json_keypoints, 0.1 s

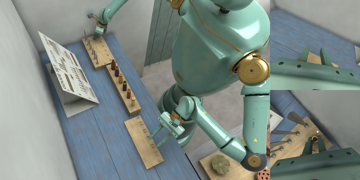R 414 -594 816, 37 -21 -91, -51 -86 -1, 18. L 438 246 964, 78 19 -60, 25 -97 1, 36. Base. Camera 688 425 1814, -28 -45 -85, -89 45 6
{"right": {"points": [369.8, -569.2, 924.7, 423.4, -577.7, 816.0, 404.2, -610.5, 815.7]}, "left": {"points": [345.0, 223.2, 1036.2, 445.2, 219.2, 964.6, 431.5, 273.3, 964.2]}, "base": [0.0, 0.0, 0.000]}

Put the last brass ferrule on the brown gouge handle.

{"right": {"points": [369.4, -559.9, 944.9, 418.6, -576.1, 836.2, 408.4, -593.5, 836.0]}, "left": {"points": [344.9, 223.3, 1036.3, 445.1, 219.2, 964.8, 431.4, 273.4, 964.3]}, "base": [0.1, 0.1, 0.000]}
